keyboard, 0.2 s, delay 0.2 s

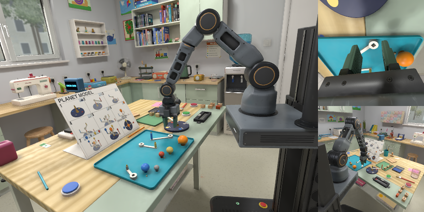R 32 365 883, 1 100 1, 93 -1 -37, 42. Base. Camera 437, -2 28 96, 100 8 0

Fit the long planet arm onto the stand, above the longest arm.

> a2 f5 s5 e1
